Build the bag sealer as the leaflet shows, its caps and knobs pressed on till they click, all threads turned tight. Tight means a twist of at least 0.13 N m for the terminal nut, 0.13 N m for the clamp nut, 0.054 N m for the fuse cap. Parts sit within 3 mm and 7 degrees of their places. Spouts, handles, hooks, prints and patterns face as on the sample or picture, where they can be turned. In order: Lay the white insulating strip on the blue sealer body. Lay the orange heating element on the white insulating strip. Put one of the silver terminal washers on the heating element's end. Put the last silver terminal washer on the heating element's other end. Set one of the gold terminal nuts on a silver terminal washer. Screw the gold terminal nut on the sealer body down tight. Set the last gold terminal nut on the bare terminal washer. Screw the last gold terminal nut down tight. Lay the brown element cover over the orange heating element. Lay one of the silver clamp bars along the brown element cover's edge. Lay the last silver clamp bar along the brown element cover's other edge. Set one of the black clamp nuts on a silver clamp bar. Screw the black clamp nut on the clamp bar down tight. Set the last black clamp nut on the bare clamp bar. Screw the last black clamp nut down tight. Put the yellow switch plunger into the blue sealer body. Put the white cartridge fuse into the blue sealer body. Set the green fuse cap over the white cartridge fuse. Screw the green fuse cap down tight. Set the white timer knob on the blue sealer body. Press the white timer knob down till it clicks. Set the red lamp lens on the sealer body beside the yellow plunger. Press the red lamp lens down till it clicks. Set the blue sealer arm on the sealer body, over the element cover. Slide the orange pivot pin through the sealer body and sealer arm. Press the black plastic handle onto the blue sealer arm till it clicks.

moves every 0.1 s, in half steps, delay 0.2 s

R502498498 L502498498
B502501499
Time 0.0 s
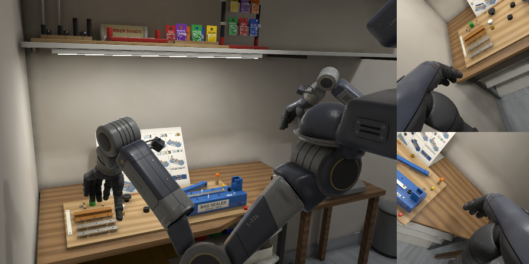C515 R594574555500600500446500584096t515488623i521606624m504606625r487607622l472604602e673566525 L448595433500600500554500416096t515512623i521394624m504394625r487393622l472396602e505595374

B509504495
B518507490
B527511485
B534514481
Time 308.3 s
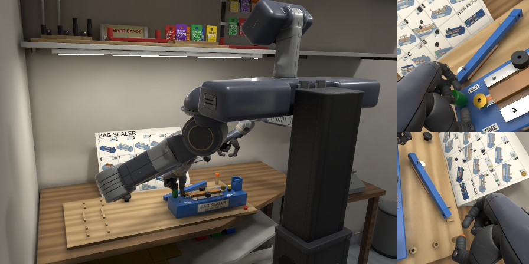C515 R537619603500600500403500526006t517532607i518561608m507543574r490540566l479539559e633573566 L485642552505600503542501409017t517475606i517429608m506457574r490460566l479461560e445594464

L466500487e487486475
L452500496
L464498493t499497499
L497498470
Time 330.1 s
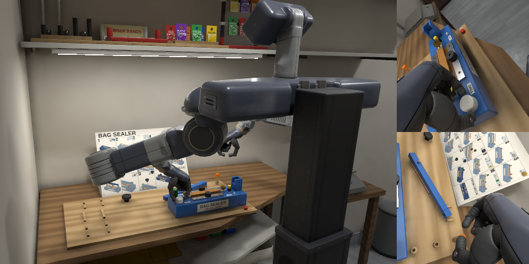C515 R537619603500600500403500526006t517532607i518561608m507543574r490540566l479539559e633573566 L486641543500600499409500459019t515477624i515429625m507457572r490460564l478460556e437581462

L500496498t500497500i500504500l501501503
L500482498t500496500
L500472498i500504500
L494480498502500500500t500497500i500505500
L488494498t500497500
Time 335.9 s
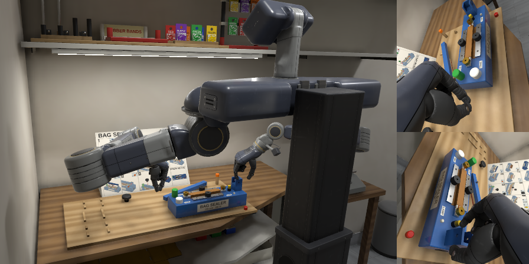C515 R551630566496597522401500484020t515522624i515569625m507544574r490540566l479539559e653579546 L466624526500600500440500420000t514461624i517450625m507456568r490459561l478460555e436572433

R507570482510476502500t500504500r499500500l500500501 L459480460500468500500
R504562494508482502500m500500501r500500501l500500501 L461484467500470500500
R504550498506486502500i500497500r501500500 L469490471498476500500e515482463
R502536498506490502500t500506499i501493498m500500498r501500498l500500498 L479496477498482500500
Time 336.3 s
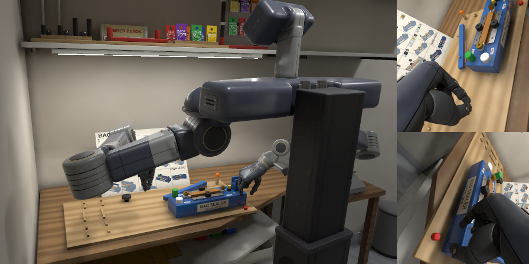C515 R554644558490595529406500466016t515524624i515567625m506543574r489540566l479539560e657582538 L457620518500600501462501407000t514461624i517450625m507456568r490459561l478460555e440569418

R502522498504494502500t500502500i500498500m500501500r500500499l501500500 L489498486500488500500
Ri500503500m500500501
Rt500498501r500500501l500500501 L500500498
hold
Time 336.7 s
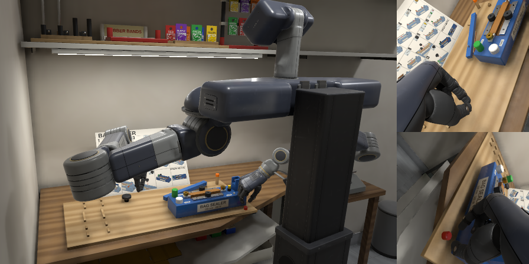C515 R554651558486594532409500459011t515528624i516564625m506544573r490540565l479539559e657584537 L452619514500600500474500403000t514461624i517450625m507456568r490459561l478460555e444567412

hold
R502514500500498500500 L502498498
R502530500 Lt501497499
R502530500
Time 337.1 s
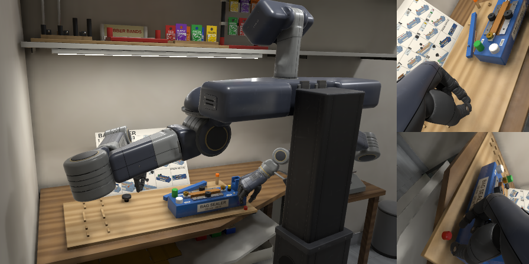C515 R554651558486594532409500459014t515526625i516567625m506543575r490540566l478539560e657584537 L452619514500600500474500403000t514461624i517450625m507456568r490459561l478460555e444567412

R502520500498500500500
R500510498
hold
R502500498
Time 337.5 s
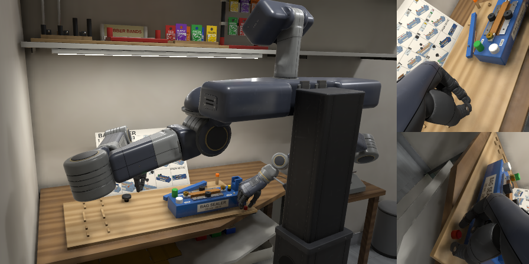C515 R554657558486594531409500459014t515526625i516567625m506543575r490540566l478539560e655585538 L452619514500600500474500403000t514461624i517450625m507456568r490459561l478460555e444567412

R502500498
Rt500507499i499497500
hold
Ri500496501
Rt500504500i500496500
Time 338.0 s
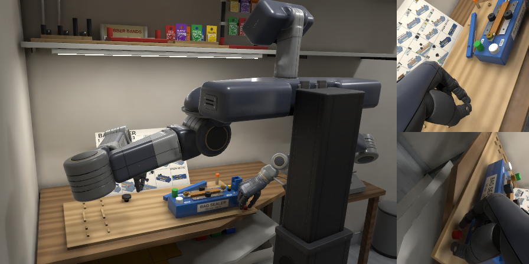C515 R554657558486594531409500459012t515528624i515566625m506543575r490540566l478539560e655586538 L452619514500600500474500403000t514461624i517450625m507456568r490459561l478460555e444567412

Ri501495500
Rt500502501i501493500
Rt500504500
Rt501505498i501493498m500500499
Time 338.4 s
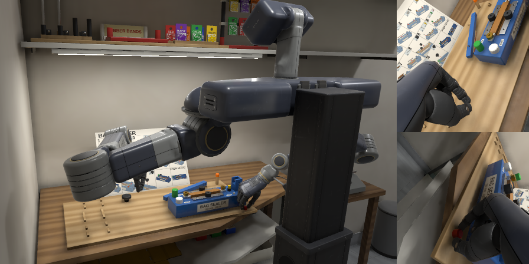C515 R554657558486594530409500459005t515533624i515563626m506543575r490540566l478539560e655586538 L452619514500600500474500403000t514461624i517450625m507456568r490459561l478460555e444567412

Rt502516494i503484493m500500497r500500498l501500498
Rt503525489i505475488r500500497
Rt502520493i503481492m500500497l501500497
R502498498t502518493i503483493m500500497r500500497l501500497
